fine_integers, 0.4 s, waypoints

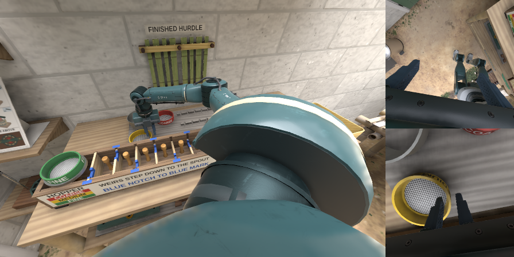R 513 -398 57, -1 0 -100, -67 -74 1, 24. L 347 316 466, 0 0 -100, 0 -100 0, 110. Base. Head -59 42. Camera 72 -72 542, 38 -64 -67, -86 -51 0
51265,-39821,5666,29262,-11283,-132,2355,34699,31575,46622,-31387,-25,-69,11000,0,0,0,-10310,7328

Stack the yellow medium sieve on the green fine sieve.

51226,-39815,3726,29260,-11287,-122,0,34707,31574,46620,-31388,-26,-68,11000,2,2,1,-10307,7328
